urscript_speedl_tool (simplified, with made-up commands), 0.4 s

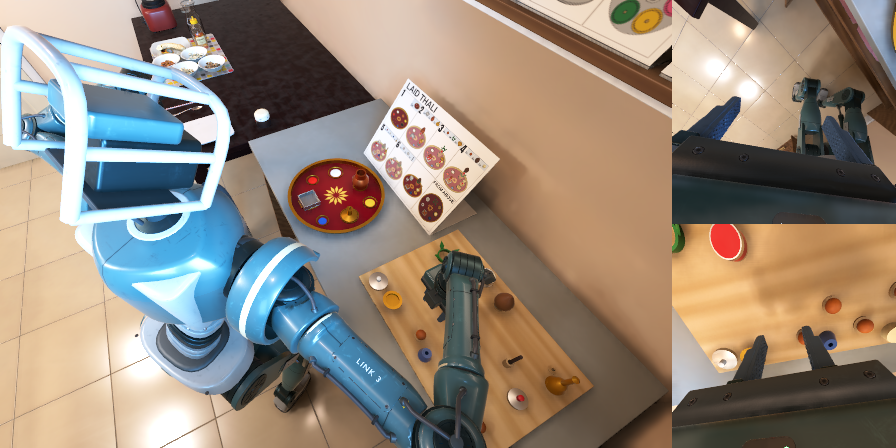R 231 753 270, 0 100 1, 45 1 -90, 48. L -464 610 668, 0 100 0, 85 0 -52, 110. Base. Camera 848, -1 82 57, 100 1 0

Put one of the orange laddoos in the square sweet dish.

right: speedl(in_tool([0.012, 0.169, 0.045, 0.00, 0.01, 0.00]), a=5)
right: rq_move(144)
left: speedl(in_tool([0.000, 0.000, 0.000, 0.00, 0.00, 0.00]), a=5)
left: rq_move(0)
set_base([0.000, 0.000, 0.000])
